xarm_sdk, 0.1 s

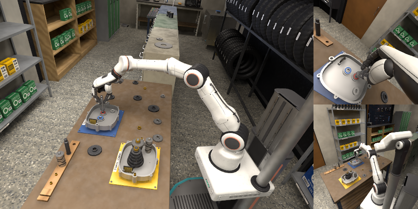R 730 -407 131, 4 0 -100, 99 -12 4, 5, tips 21 52 176, 33 79 178, 9 78 178, -14 61 79, -31 59 72. Base. Camera 612 631 839, -18 -80 -57, -98 15 10
arm.set_servo_cartesian([729.7, -407.2, 130.8, 177.9, -0.5, 82.9])
arm.set_gripper_position(33)
arm.move_thumb(20.5, 52.2, 176.0)
arm.move_index(33.1, 79.4, 177.6)
arm.move_middle(8.6, 78.1, 177.7)
arm.move_ring(-14.1, 60.6, 79.3)
arm.move_little(-31.3, 59.3, 72.0)
base.move(0.0, 0.0, 0.0)

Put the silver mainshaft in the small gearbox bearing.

arm.set_servo_cartesian([729.6, -407.2, 131.3, 177.9, -0.5, 83.0])
arm.set_gripper_position(0)
arm.move_thumb(21.6, 69.3, 169.9)
arm.move_index(30.8, 69.1, 173.6)
arm.move_middle(8.8, 70.6, 174.3)
arm.move_ring(-14.2, 60.6, 79.3)
arm.move_little(-30.8, 59.3, 71.9)
base.move(-0.1, 0.0, 0.0)
